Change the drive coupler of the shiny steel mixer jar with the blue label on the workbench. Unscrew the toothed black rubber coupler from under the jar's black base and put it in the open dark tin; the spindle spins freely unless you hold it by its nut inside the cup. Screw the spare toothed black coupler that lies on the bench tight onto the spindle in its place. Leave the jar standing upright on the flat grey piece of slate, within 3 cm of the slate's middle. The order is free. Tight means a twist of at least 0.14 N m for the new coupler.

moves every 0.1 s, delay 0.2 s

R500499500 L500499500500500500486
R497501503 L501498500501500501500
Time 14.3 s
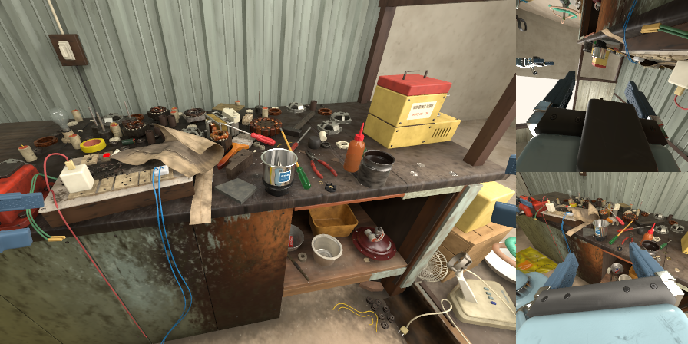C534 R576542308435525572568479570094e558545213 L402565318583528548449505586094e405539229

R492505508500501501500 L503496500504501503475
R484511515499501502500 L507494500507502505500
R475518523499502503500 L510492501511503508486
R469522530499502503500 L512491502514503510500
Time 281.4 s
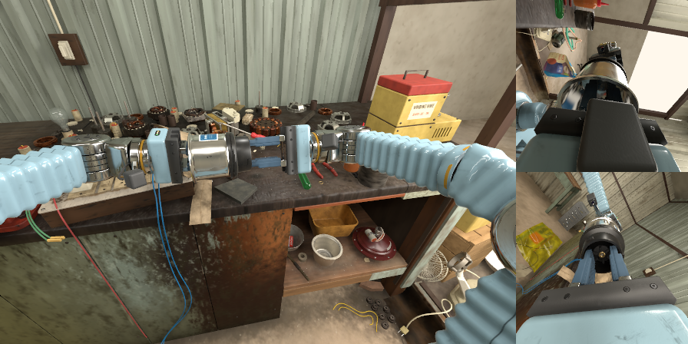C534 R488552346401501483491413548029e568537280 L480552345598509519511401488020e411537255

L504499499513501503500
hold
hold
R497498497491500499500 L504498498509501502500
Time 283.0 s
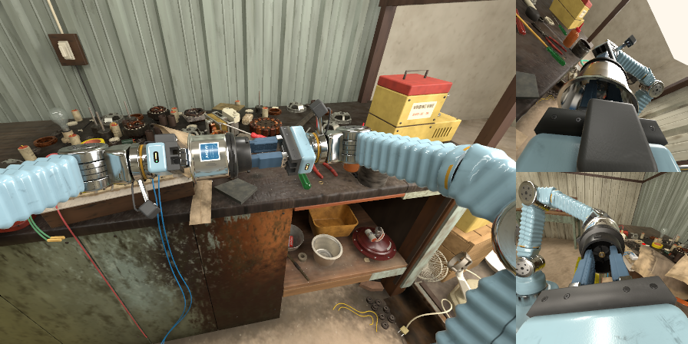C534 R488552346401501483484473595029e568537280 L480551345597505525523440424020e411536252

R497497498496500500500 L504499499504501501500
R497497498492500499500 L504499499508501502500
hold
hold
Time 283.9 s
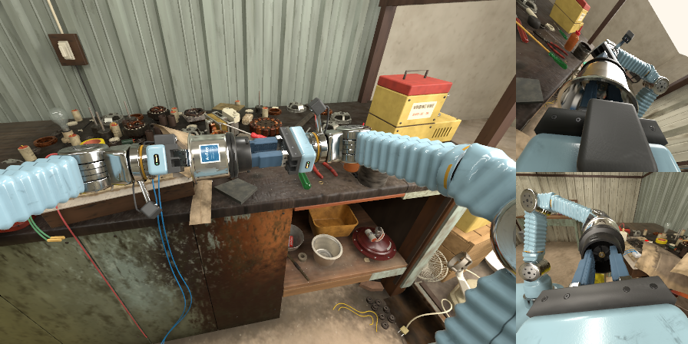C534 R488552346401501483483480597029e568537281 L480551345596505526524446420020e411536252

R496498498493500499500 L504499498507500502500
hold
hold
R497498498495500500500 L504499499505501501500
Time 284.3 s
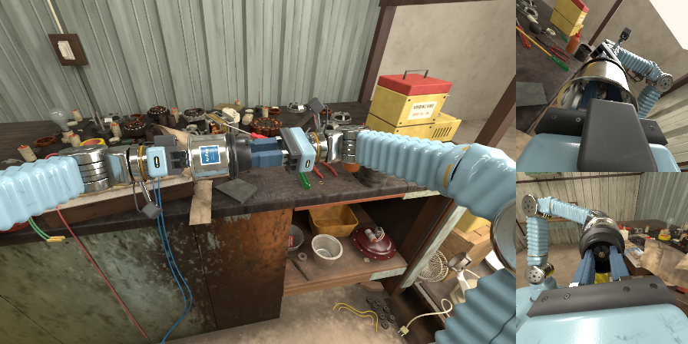C534 R488552346402501483483487598029e568537281 L480551345596504526525452416020e411536252

R497497498492500499500 L504499498508501502500
R497497498493500499500 L504499498507501502500
hold
hold
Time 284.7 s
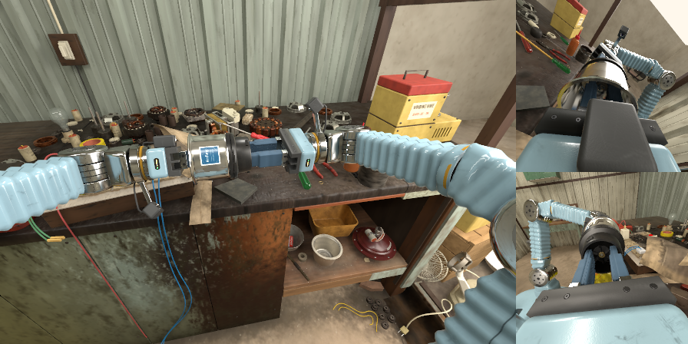C534 R488552346402501483482494598029e568537281 L480551345596504527526457413021e411536252

R499497499500500501514
R500497499502500501500
hold
R499498499500500500497
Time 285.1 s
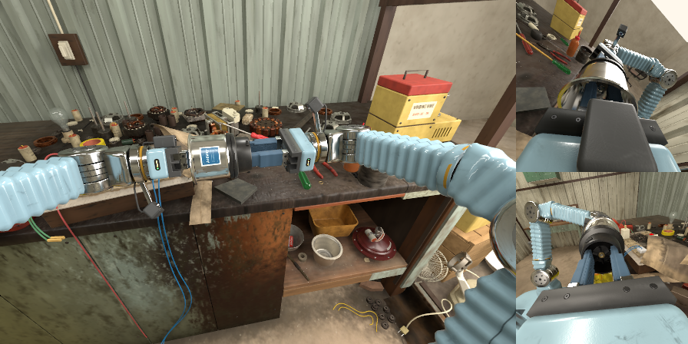C534 R488552346402501482482493598032e568537281 L481551345596504526526459413021e411536252

hold
R499498499
R502497499
R505497500
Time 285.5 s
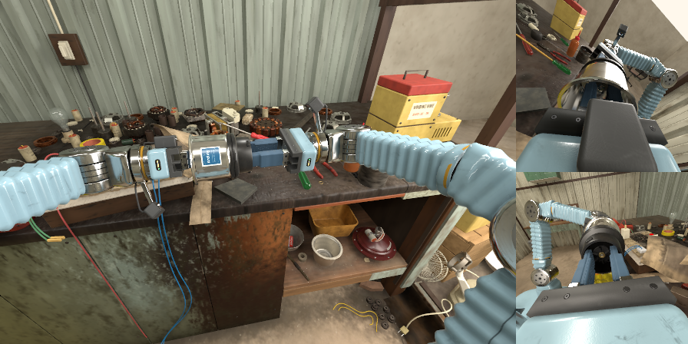C534 R488552346402501482482493598030e568537281 L481551345596504526526459413021e411536252

R507498501
R508498501 L500499499
R507498501
hold
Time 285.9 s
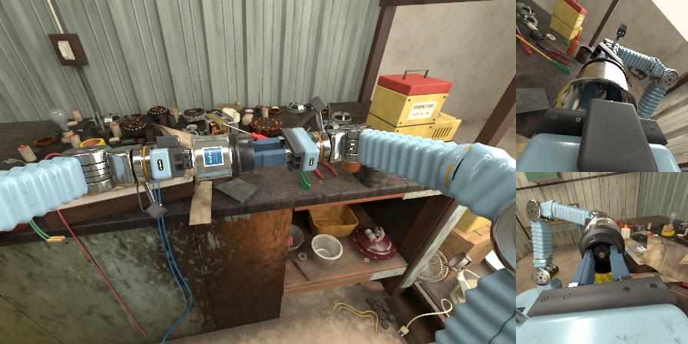C534 R489552346402501482482493598031e568537281 L482551345596504526525459413021e411536252

hold
R503498501500501501503
hold
hold
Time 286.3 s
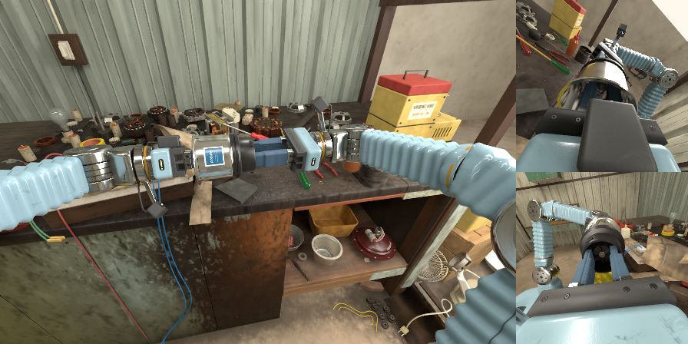C534 R490552346402501482482493598031e568537280 L482551345597504526525459412021e411536252

R503498501500501500497
hold
R503498501500501500490
hold
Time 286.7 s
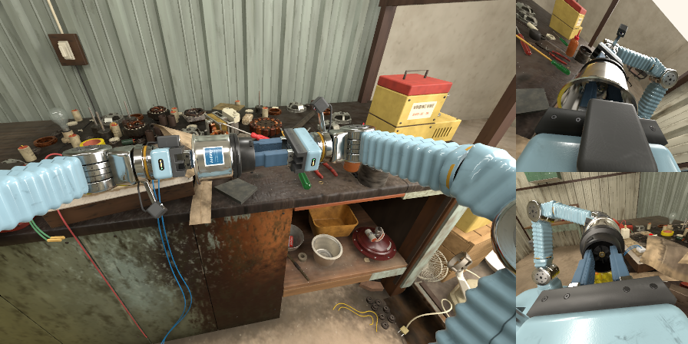C534 R490552346402501482482493598030e568537280 L482551345596504526525459413021e411536252

R500498499500500500510
hold
hold
hold
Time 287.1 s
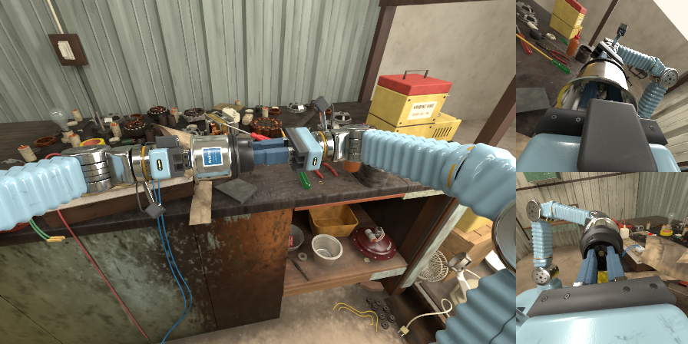C534 R491551347402501482482493598029e568537280 L481551345596504526526459413021e411536252

R500499499501500500490
R500500499501500500490
R497500498500500500490
R494499497500500500497
R491498497
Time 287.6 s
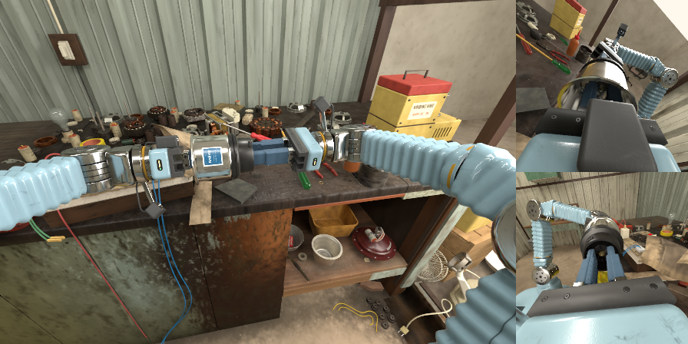C534 R491552347402501482482492598018e568537280 L481551345597505526525459412021e411536252

R488498496500500500500
R486498495
R485498494
R486498494
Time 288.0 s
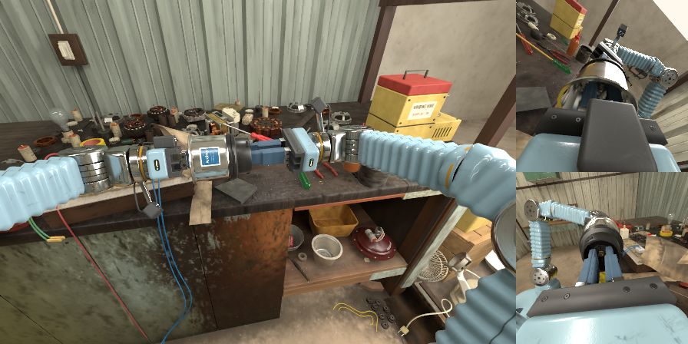C534 R489552347401501483483492598016e568537280 L480551345596504526525459413021e411536252

hold
R489498494
hold
hold
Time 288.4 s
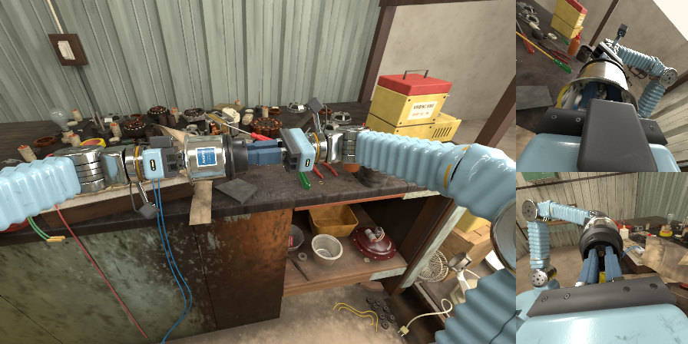C534 R488552347401501484483492598016e568537281 L479552345596505526525459413021e411536251

R489498494497499500500 L511498499504500500500
R489498494494499499500 L511498499507500500500
R489498494494499499500 L511498500506500501500
L511498500
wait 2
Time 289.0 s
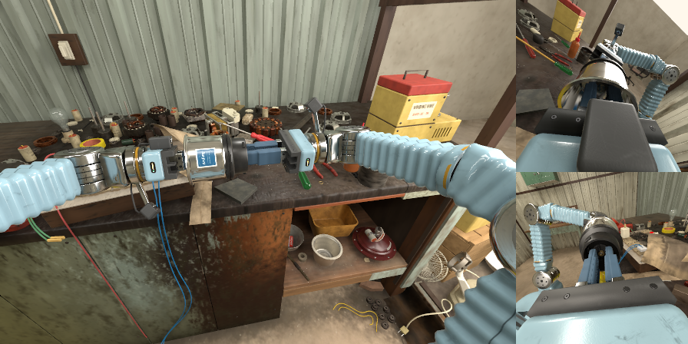C534 R488552347401501483483498599016e568537281 L479551345596504526526464410021e411536251

R490497494497499500500 L511498500504500500500
R490497494495499499500 L511498500506500501500
R489498494495499499500 L511499500505500501500
L510499499
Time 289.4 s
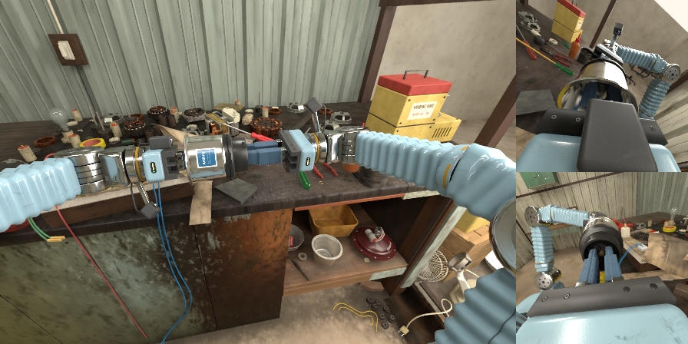C534 R488552347401501483483502599015e568537281 L479551345596503526526467409021e411536251

R489497494
hold
hold
R495497496
R501497497
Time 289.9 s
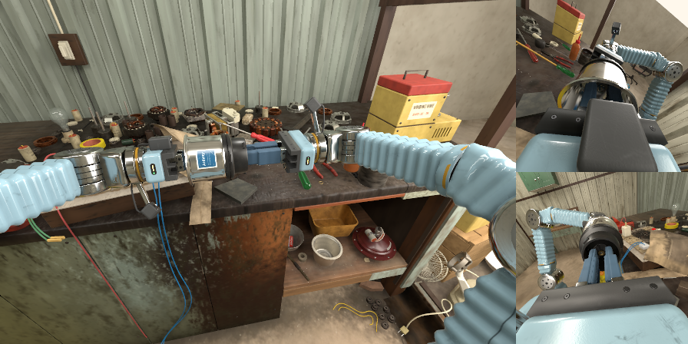C534 R488552347402501483483504598015e568537281 L479551345596503527526469409021e411536251

R507497498
R511497499
R516498501 L503499500
R520499503500501500540
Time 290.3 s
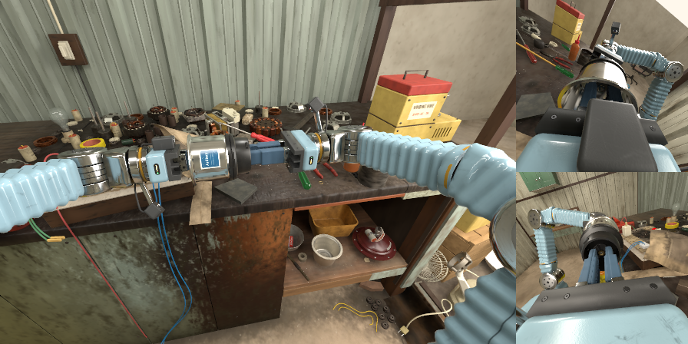C534 R490552346402501482482504598016e568537281 L480551345596503526526469409021e411536251

R516499503502502500540
R510498502505504500540
R509499503509506500540
R513499504512509500540 L500498499501500500500
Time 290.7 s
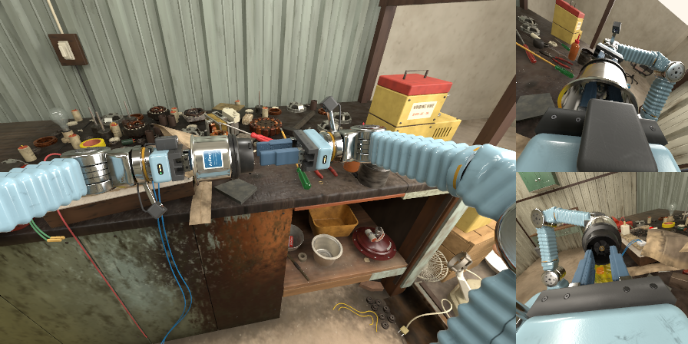C534 R497552348401501484484502599044e569537279 L481551345596503526526469409021e411536252

R516499506514511500529 L501498500503499501500
R516499506515512499500 L501499501505498502500
R517500506516512498500 L503500503508497505500
R517499506516512498500 L504500505512495507500
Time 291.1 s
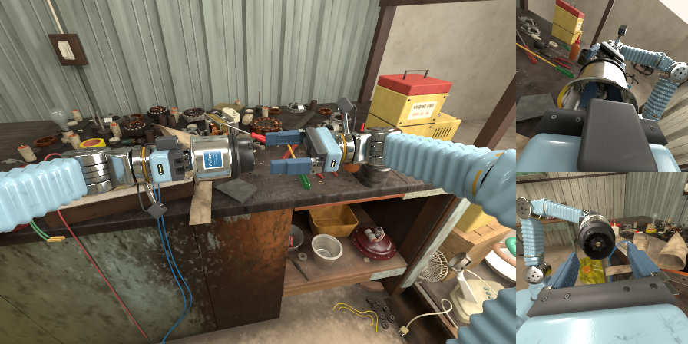C534 R502552350400503498497485599094e569536272 L481551345596504527527472408021e412536251

R517499506516512497500 L505500505514494509500
R517499506516512496500e494497483 L504500505515494509500
R517500506515511496500 L504500506515494510500
R517500506515511495500 L505501506515494511500
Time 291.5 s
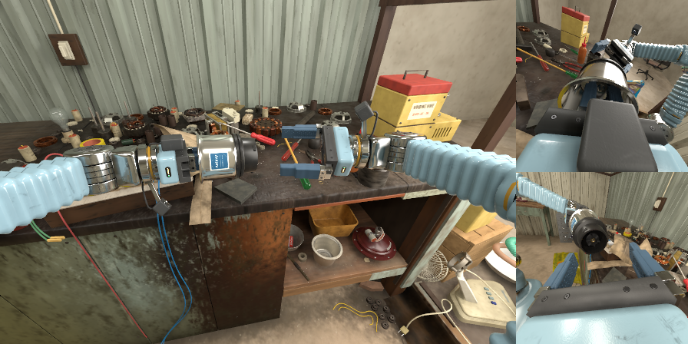C534 R509552353401505516513462592094e568534263 L483552348593509535536491407021e412535249

R514500505515512494500 L506501506515495511500
R511500503515512494500 L505500506515495511500
R503502500515512493500 L504500506514495512500
R497503496514511492500 L504500505514496512500
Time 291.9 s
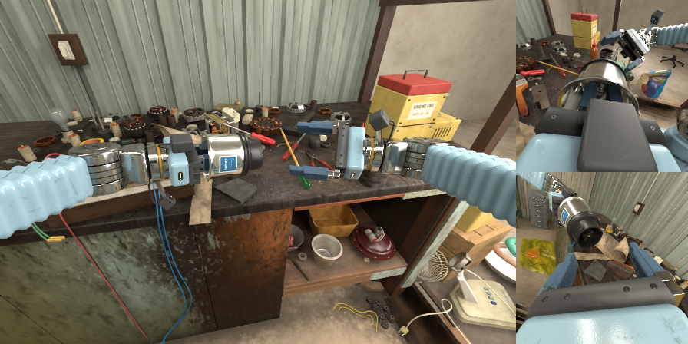C534 R515553355405506531523445580094e566534258 L485553350589514543541514410021e413535248

R491504494514511491500 L504500505514496512500
R489505493513511491500 L504501506514496512500
R488504493513511491500 L504501506514497513500
R489503493512510492500 L504501506513497514500
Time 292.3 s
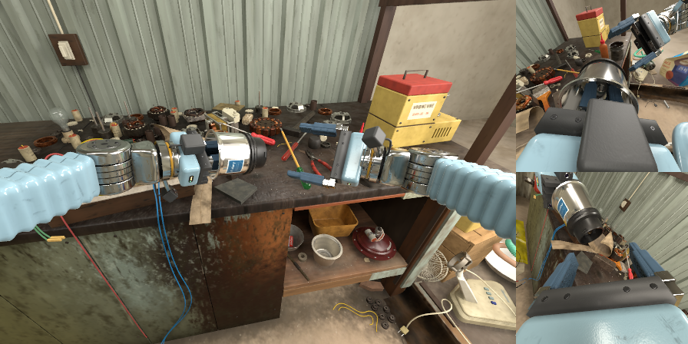C534 R514555355414508550527425560094e562533246 L487554354583520553542542419021e414534247

R492503494508507493500 L504500506513497514500
R495502496505505495500 L505500505513498514500
L505501505512498514500
L504501506511498514500
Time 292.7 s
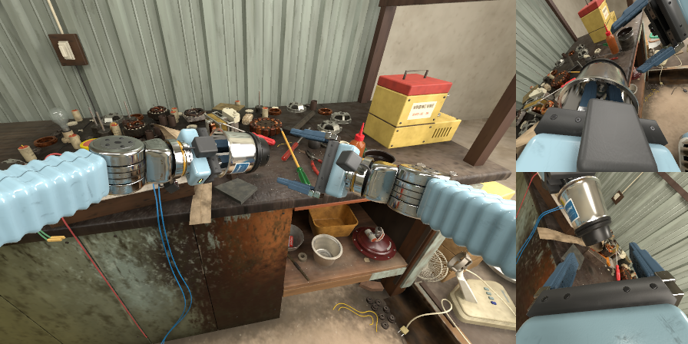C534 R511557353421509561526415546094e560534239 L489556356577524560535562430021e415534247

L504500506512499515500
L504500506512499515500
L504501505511499515500
L504501505510499516500
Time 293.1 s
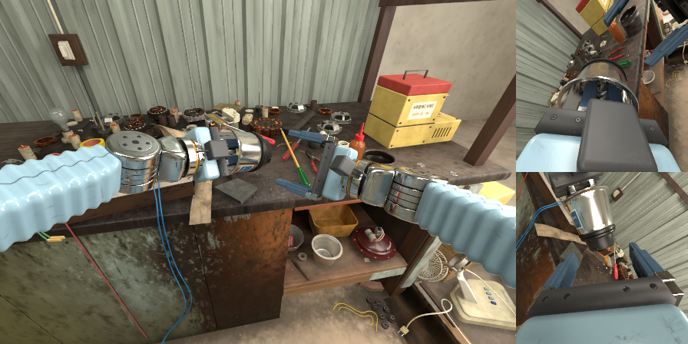C534 R510557352423509563525413543094e559534237 L491557360569529566519581444021e416534249

L504500505510500516500
L504500506510500517500
L504501506509500517500
L504500505509500517500
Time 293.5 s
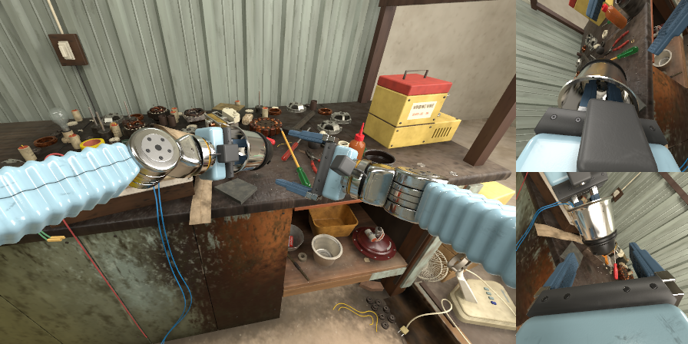C534 R510557352423509563525413544094e559534237 L493558362561534572500590457021e417534252

L504500505509501517500
L504500505509501517500
L503500506508501517500
L502499505507501515500
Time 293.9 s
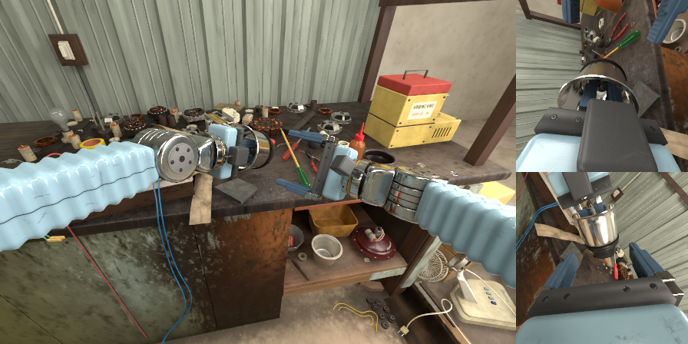C534 R510557352423509563525413544094e559534237 L495559365553539576477592468021e421533254

L501499503505501512500
L502499501504500508500
hold
L500498499501500501500
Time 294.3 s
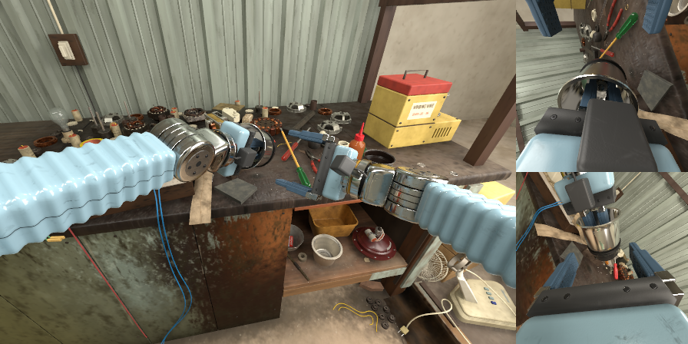C534 R510557352423509563525413544094e559534237 L495560367546542578460588476020e423533255

hold
hold
hold
R495498501
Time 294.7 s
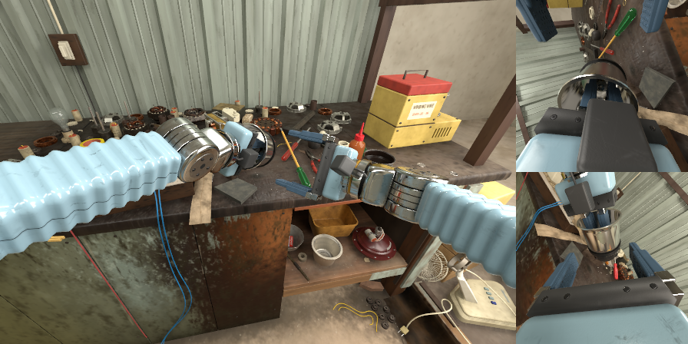C534 R510557352422509562525413544094e559534237 L496560367544542579457587477020e424533255

R488498505501499501500
R481498511501498501500
R476498514501498501500
R476498513501498501500
R479498510
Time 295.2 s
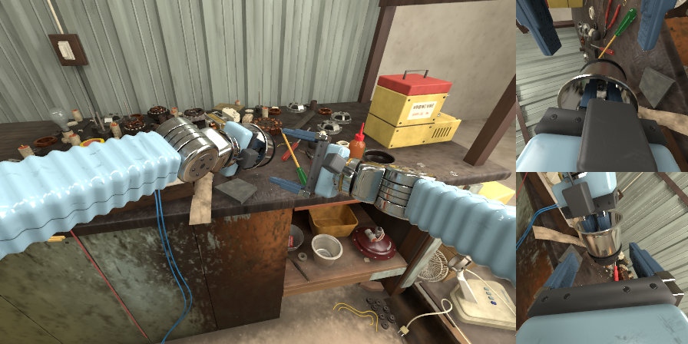C534 R504557356421508561525413543094e561533244 L496560367544542579457587477020e424533255

R481498509
R482498508
R484498507
R485498506
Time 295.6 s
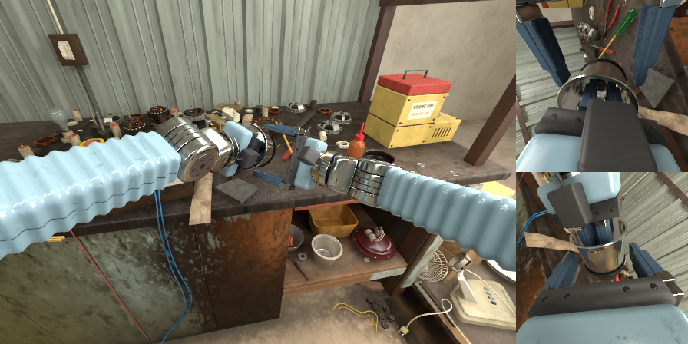C534 R496557360420507560525413543094e563533250 L496560367544542579457587477020e424533255

R487498505
R491498503
R496498501
R499498500
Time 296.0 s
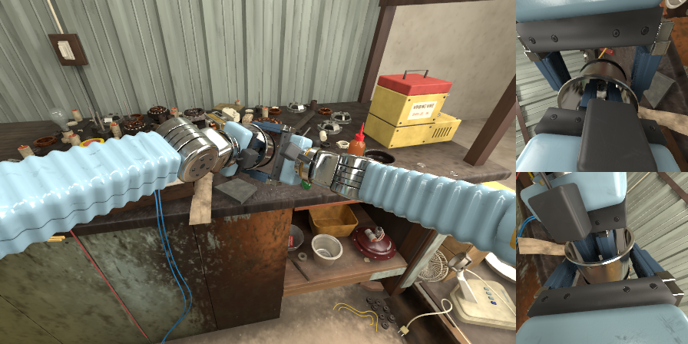C534 R490557364420507560525413543094e564533256 L496560367544542579457587477020e424533255

hold
R500498499500500500460
R500499499500500500460
R499499499500500500460
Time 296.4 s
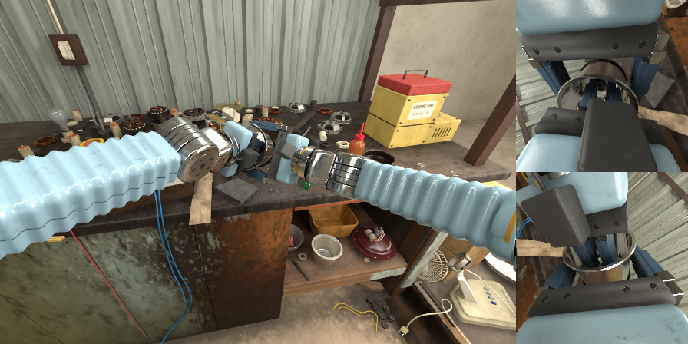C534 R489556364420507560525413543094e564533256 L496560367544542579457587477020e424533255

R499499499500500500490
R500498499500500500490
R500498499501500500490
hold
hold
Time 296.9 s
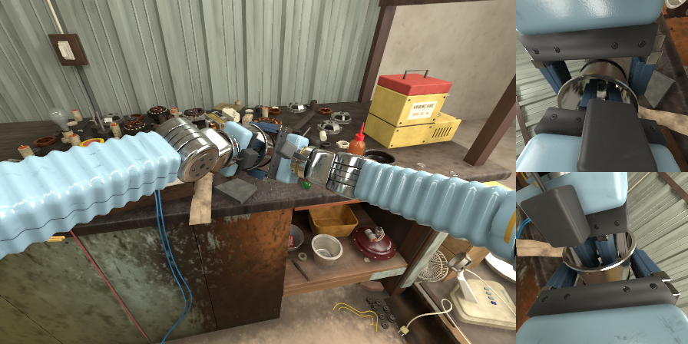C534 R489556364420507560525413543088e564533256 L496560367544542579457587477020e424533255

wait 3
L500498499502503504500
L500498499504506509500
L499498499506507512500
L499499499506507511515
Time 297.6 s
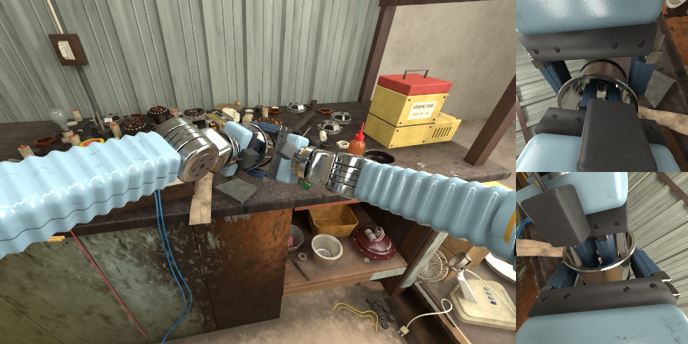C534 R489556364420506560525413542088e564533256 L496560367545542579455587479020e424533255

L500498499504505507505
hold
L500498500501500501500
hold
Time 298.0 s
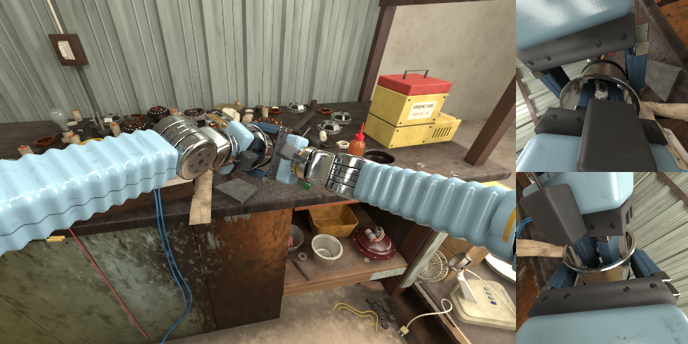C534 R489557364420506560525413543088e564533257 L496560367546544577442581489026e423533256

L500498500
hold
hold
L499497498
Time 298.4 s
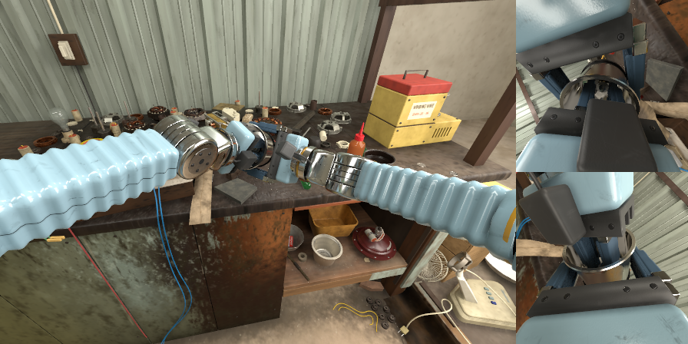C534 R489556364420506560525413542088e564533257 L496560367546543578442580490026e423533256

L498496496
L496495494
L495493491
L492489485
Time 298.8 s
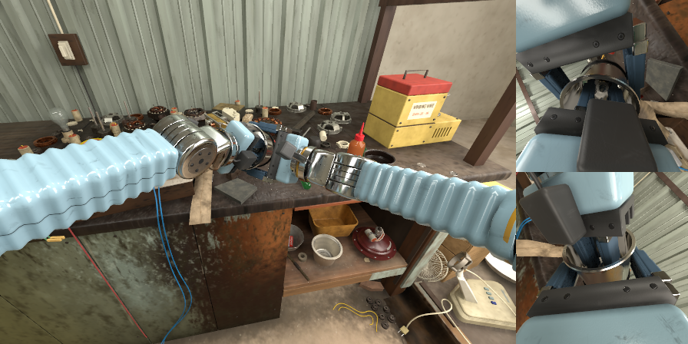C534 R489556364420506560525413543088e564533256 L496559367546543578442580489026e423533256

R502500502500501499500 L490485478
L487480472
L485481470500500500504
L484480468
